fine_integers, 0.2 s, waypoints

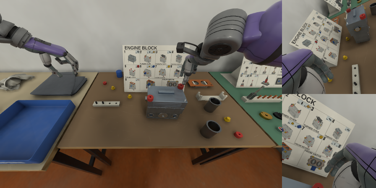R 534 -195 1017, 3 1 -100, 96 -27 2, 41, tips 15 19 124, 24 74 125, 6 75 126, -10 40 66. L 537 322 1042, -1 0 -100, -50 86 0, 38, tips 15 -21 124, 23 -73 126, 7 -74 125, -10 -40 66. Base. Head 0 45. Camera 183 0 1265, 71 0 -71, 0 -100 0
53434,-19469,101659,24977,18921,444,4080,1487,1896,12445,2378,7438,12538,633,7514,12562,-993,4023,6571,53692,32219,104175,8167,-30274,28,3780,1519,-2060,12422,2334,-7317,12553,670,-7362,12520,-998,-4037,6582,0,0,0,0,7847

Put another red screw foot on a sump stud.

52726,-20690,102275,23955,20223,443,4356,1542,1712,12443,2326,7596,12536,581,7674,12559,-991,4033,6543,53671,32208,104195,8168,-30277,26,3782,1518,-2062,12426,2330,-7311,12555,673,-7367,12517,-1000,-4048,6532,-1,1,0,0,7830
